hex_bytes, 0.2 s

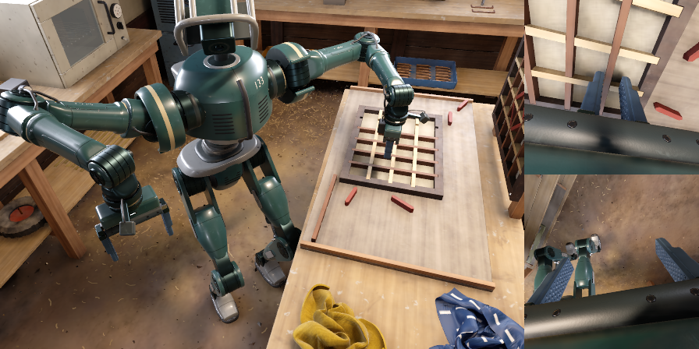R -286 645 525, 0 100 0, -85 0 -52, 110. L 368 816 1002, 0 100 0, -31 0 -95, 22. Base. Camera 1715, -3 67 75, 100 5 0

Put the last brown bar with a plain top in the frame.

8008008008008008000007F87FB8037FE7F9800CCB7F080F7F9
